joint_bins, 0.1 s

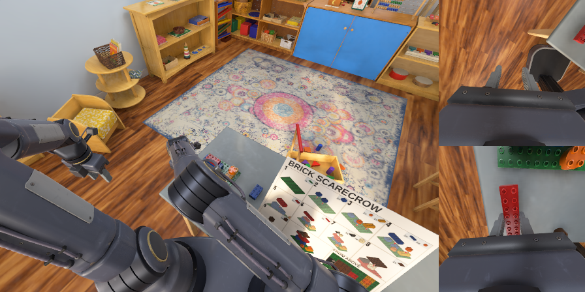R joints -68 86 -37 63 33 56 53, 404 233 42, 0 0 -100, -32 -95 0, 31. L joints 40 7 -8 110 -16 49 -37, 278 487 187, 0 0 -100, 1 -100 0, 45. Torso joints 500. Base. Camera 46 18 768, 61 12 -78, 20 -98 0

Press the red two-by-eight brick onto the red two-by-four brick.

131 125 130 128 123 129 114 38 128 128 128 128 128 128 128 103 128 128 128 128
